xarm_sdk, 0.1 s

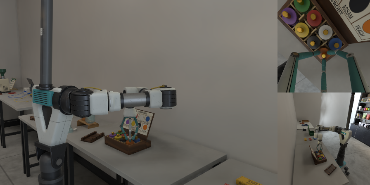R 485 -130 84, 0 0 -100, 15 -99 0, 27, tips 0 -20 199, 17 10 199, -17 10 199. Base. Camera -657 -987 610, 81 56 -16, 57 -82 1
arm.set_servo_cartesian([485.3, -130.0, 83.9, 180.0, -0.1, 8.7])
arm.set_gripper_position(132)
arm.move_thumb(0.0, -19.9, 198.8)
arm.move_index(17.1, 10.0, 199.2)
arm.move_middle(-17.3, 10.2, 199.1)
base.move(0.0, 0.0, 0.0)

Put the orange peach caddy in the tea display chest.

arm.set_servo_cartesian([484.0, -124.4, 112.7, 180.0, -0.2, 8.7])
arm.set_gripper_position(203)
arm.move_thumb(0.0, -29.9, 198.8)
arm.move_index(26.1, 15.0, 199.2)
arm.move_middle(-25.3, 15.2, 199.1)
base.move(0.1, -0.1, 0.0)
